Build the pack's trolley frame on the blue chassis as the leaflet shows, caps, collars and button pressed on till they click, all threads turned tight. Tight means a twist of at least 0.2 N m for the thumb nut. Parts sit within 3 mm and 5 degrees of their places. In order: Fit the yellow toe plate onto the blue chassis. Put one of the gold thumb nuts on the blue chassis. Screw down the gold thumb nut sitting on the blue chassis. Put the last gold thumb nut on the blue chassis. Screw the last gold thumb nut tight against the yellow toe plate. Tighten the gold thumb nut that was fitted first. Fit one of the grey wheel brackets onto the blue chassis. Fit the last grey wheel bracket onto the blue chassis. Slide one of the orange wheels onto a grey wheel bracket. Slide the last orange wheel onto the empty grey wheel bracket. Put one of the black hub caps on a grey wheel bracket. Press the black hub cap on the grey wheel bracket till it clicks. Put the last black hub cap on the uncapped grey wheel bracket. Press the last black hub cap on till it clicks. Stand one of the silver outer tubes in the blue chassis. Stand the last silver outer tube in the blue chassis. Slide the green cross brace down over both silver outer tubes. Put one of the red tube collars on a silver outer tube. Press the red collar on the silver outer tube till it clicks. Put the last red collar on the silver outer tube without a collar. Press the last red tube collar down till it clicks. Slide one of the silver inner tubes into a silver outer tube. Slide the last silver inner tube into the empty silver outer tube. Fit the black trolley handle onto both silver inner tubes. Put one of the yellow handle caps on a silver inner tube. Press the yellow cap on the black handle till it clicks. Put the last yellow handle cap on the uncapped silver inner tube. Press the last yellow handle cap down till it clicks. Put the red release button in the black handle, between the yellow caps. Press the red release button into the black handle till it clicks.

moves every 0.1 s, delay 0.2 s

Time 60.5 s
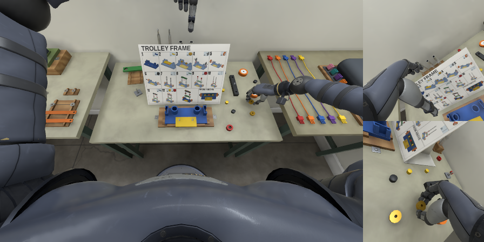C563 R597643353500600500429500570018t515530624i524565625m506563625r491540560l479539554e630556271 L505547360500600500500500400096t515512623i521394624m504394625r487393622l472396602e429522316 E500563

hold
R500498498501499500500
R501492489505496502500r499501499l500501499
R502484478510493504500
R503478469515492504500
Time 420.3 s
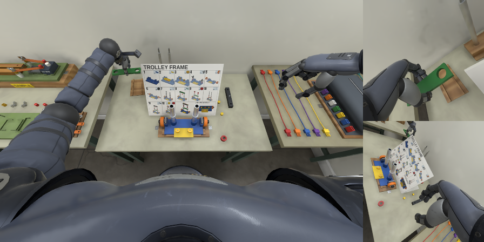C563 R586577316500600501435499576037t515521625i524572626m507572626r490540566l479539559e632577243 L420626396484599499512501401032t516477624i524430625m507430625r490457556l478458551e401589298 E500563

hold
hold
hold
hold
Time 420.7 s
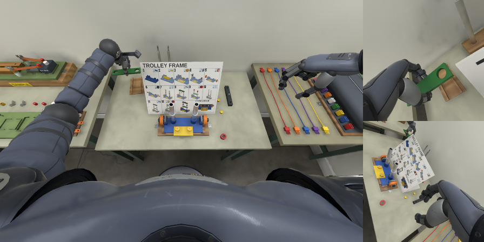C564 R586578316500600500435500576037t515521625i524572626m507572626r490540566l479539559e632576242 L420628395484599499512501401032t516477624i524430625m507430625r490457556l478458551e401589296 E500563

hold
hold
hold
hold
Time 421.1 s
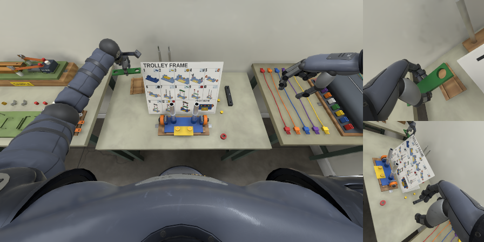C563 R586577316500600500435500576037t515521625i524572626m507572626r490540566l479539559e632576243 L420627396484599499512501401032t516477624i524430625m507430625r490457556l478458551e401589297 E500563

L496499492507501502500
L493500486514503505500
L492500482517505505500
L492499482518506503500
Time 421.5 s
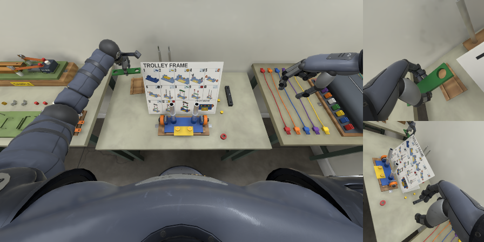C563 R586577316500600500435500576037t515521625i524572626m507572626r490540566l479539559e632576243 L420627395484599500512502401032t516477624i524430625m507430625r490457556l478458551e399590295 E500563

L493499482518506502500
L494499482517507501500t503475493i498513496m499513496
L495498481516509499500
L496496481514511498500
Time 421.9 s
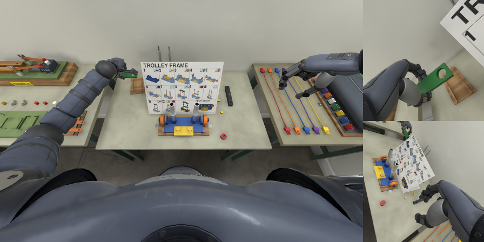C563 R586577316500600500435500576037t515521625i524572626m507572626r490540566l479539559e632576243 L416627388479593530502531405032t516477624i524430625m507430625r490457556l478458551e388595279 E500563

L498495482512513496500
L501493484509515495500
L504491485505516494500
L507490488502517493500
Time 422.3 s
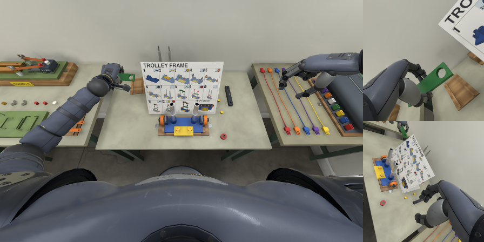C563 R586577316500600500435500576037t515521625i524572626m507572626r490540566l479539559e632576243 L415625381488584552489551415032t516478624i524430625m507430625r490457556l478458551e379595264 E500563

L512489490498518494500
L515487491494517495500
L515486493492514496500t501474492
L515488494491511497500
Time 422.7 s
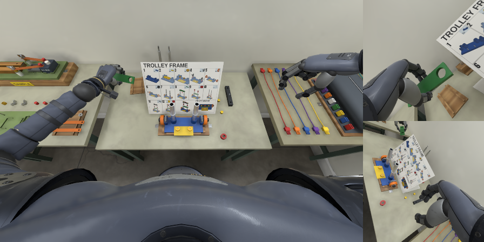C563 R586577316500600500435500576037t515521625i524572626m507572626r490540566l479539559e632576243 L418622376507582556475556421032t516478624i524430625m507431625r490457556l478458551e371584259 E500563

L516488495491510498500e496466516
L519487495489509499500e500474516
L524486495487509500500
L532483494485509501500
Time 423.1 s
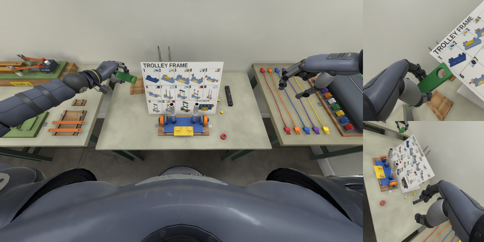C563 R586577316500600500435500576037t515521625i524572626m507572626r490540566l479539559e632576243 L426616372523588542461548421032t516478624i524430625m507430625r490457556l478458551e367566266 E500563

L538482493483507503500
L542482492482505505500
L545482492483502506500e519490535
L548484490484498508500e524487539
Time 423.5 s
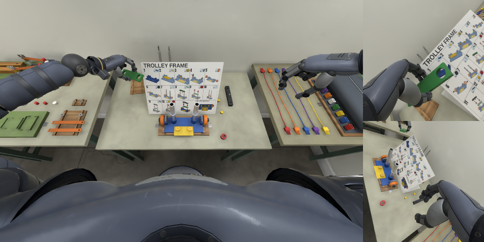C563 R586578316500600500435500576037t515521625i524572626m507572626r490540566l479539559e632577243 L437610369525594523452532419032t516478624i524430625m507430625r490457556l478458551e370560275 E500563

L550486487485495509500
L551490484488493509500
L551494481492491509500
L550499478496489509500
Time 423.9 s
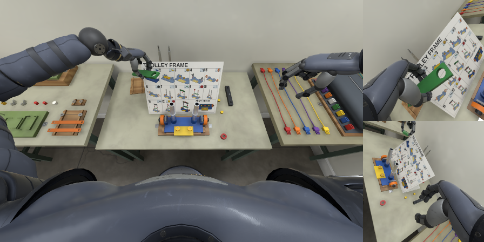C563 R586577316500600500435500576037t515521625i524572626m507572626r490540566l479539559e632576243 L459602363514599495450503413032t516478624i524430625m507430625r490457556l478458551e380555292 E500563

L548503475499488508500
L545508472503486507500e539496527
L541512470507485507500
L534516470510486507500
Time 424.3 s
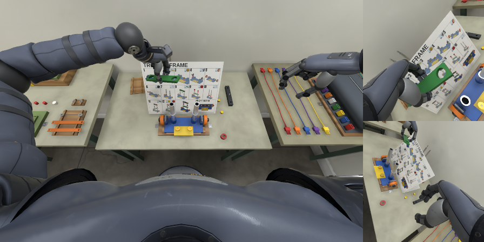C563 R586577316500600500435500576037t515521625i524572626m507572626r490540566l479539559e632576243 L480602353502599489465490407032t516478624i524430625m507430625r490457556l478458551e395553306 E500563

L529519471511487506500
L524519472512488505500e546505516
L520519474513488505500e549506513
L515516479512490505500
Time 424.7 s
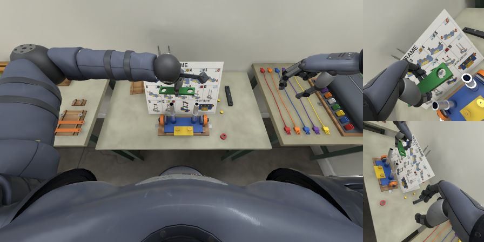C563 R586577316500600500435500576037t515521625i524572626m507572626r490540566l479539559e632576243 L496609341493600502485501401032t516478624i524430625m507430625r490457556l478458551e414555316 E500563

L510513484508493504500
L505507492505496502500
hold
L499500500t500474493
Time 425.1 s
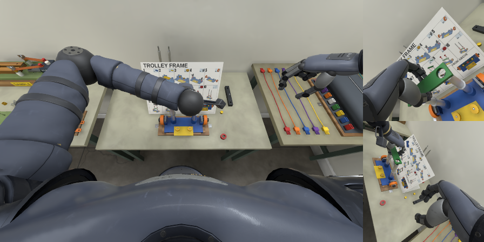C563 R586578316500600500435500576037t515521625i524572626m507572626r490540566l479539559e632577243 L502616333485597517499518402032t516478624i524430625m507430625r490457556l478458551e432559319 E500563

hold
hold
L501502500499501501500
L501504501499501503500
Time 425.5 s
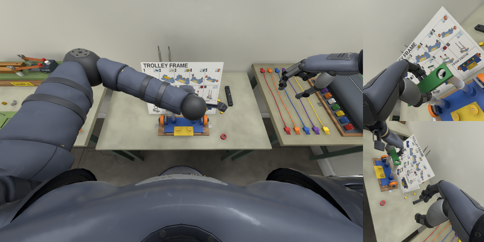C563 R586578316500600500435500576037t515521625i524572626m507572626r490540566l479539559e632577243 L503617332484597519500519402032t515478624i524431625m507430625r490457556l478458551e434560319 E500563

L500505501t503474492i499512497
L500505500
L500505501
L500503503
